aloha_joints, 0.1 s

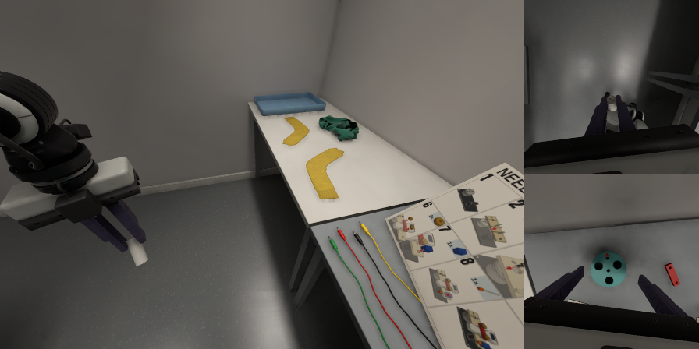R joints 108 79 -122 42 -77 83 -129, 344 -745 84, 0 0 -100, -100 0 0, 128. L joints 132 64 -118 130 -70 87 -87, 330 260 187, 0 0 -100, 53 -85 0, 20. Torso joints 396. Base. Head 0 41. Camera 154 0 513, 75 0 -66, 0 -100 0
[2.296, 1.125, -2.056, 2.267, -1.224, 1.526, -1.523, 0.16, 1.883, 1.380, -2.126, 0.727, -1.344, 1.453, -2.255, 1.00, 0.396, 0.000, 0.000, 0.000, 0.000, 0.720]

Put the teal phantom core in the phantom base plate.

[2.295, 1.123, -2.055, 2.265, -1.223, 1.526, -1.524, 0.07, 1.829, 1.355, -2.127, 0.695, -1.299, 1.423, -2.268, 1.00, 0.396, 0.000, 0.000, 0.000, -0.002, 0.721]
